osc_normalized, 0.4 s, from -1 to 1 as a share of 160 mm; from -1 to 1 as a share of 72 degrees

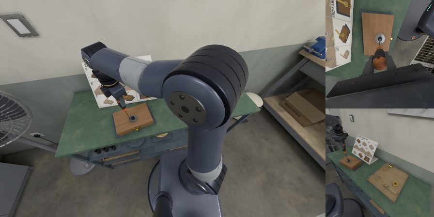R 323 376 1034, 0 0 -100, -67 -74 0, 31. Camera 12 158 1443, 57 3 -82, 6 -100 0

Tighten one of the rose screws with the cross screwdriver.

[-0.006, -0.009, 0.000, 0.005, -0.002, -0.688, 0.61]
